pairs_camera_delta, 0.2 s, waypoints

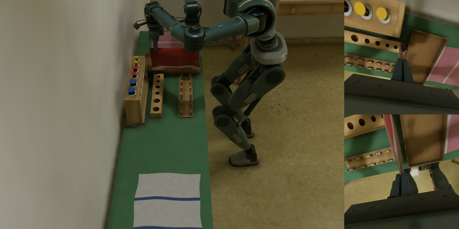R 100 -333 1781, 5 72 69, 2 -69 72, 2. L -82 -334 1792, 3 73 68, 3 -68 73, 2. Base. Camera 1195, -4 -72 -69

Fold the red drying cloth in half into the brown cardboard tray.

R: position x=+0 y=+0 z=+0 grip=+2 | L: grip=+2 | base forward=+0 left=+0 turn_left=+0.0
